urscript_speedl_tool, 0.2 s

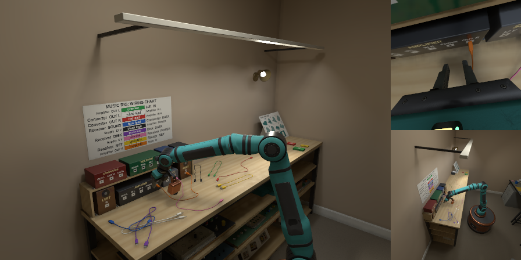R -237 651 1332, -36 87 32, 66 0 75, 32. Camera 733, 0 24 97, 100 1 0

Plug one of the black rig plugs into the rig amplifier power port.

speedl(in_tool([-0.024, -0.289, -0.001, 0.02, -0.13, -0.07]), a=5)
rq_move(181)
